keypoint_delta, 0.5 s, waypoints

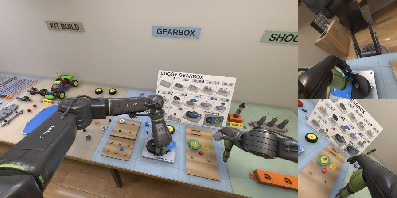R 316 518 293, 0 100 -1, 21 1 98, 96, tips 15 -13 123, 24 105 124, 6 106 125, -10 40 66, -21 39 59. L 41 566 308, 0 100 0, -31 0 95, 8, tips 17 -36 123, 24 -60 125, 6 -59 125, -10 -42 56, -22 -42 51. Base. Camera 631, 0 65 76, 100 0 0

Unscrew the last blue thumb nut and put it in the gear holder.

R501500500t500501500i500500500m500500500l500501499 L498498500494500484514500520t499488495i498507498m500508496r499499499l500500500 B500500500
